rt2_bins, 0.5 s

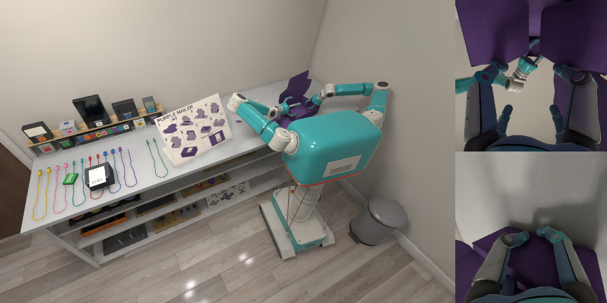R 530 -231 25, 49 17 -85, -81 45 -38, 13, tips 0 -13 125, 22 0 127, 0 14 124, -22 0 127. L 449 -37 113, 23 -97 -13, 65 25 -72, 98, tips 0 53 124, 54 0 124, 0 -58 123, -58 0 124. Base. Camera -615 736 973, 66 -19 -73, -28 -96 0

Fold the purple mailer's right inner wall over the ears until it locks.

0 128 127 138 125 136 129 153 128 113 128 132 128 125 128 144 126 124 128 126 128 128 128 128 128 128 50 128 128 128 128 128 128 128 128 128 128 128 128 128 128 128
